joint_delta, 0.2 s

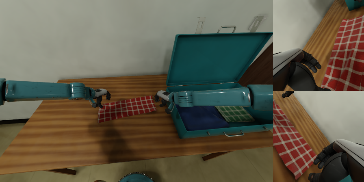R joints 93 43 -119 104 24 -33 76, 543 -149 85, 14 6 -99, 87 47 15, 22, tips 15 28 124, 21 65 125, 4 65 125. L joints 100 47 -123 102 47 -32 59, 539 206 95, 1 0 -100, -91 42 -1, 55, tips 15 -12 124, 21 -82 125, 4 -82 125. Torso joints 299. Base. Head 0 46. Camera 152 0 596, 70 0 -72, 0 -100 0

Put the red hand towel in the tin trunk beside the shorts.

R584464429486617567418501t500499500i500501500m500499501 L530483480483594542388499t500500500i500500500m500500500 B500500500 E500500
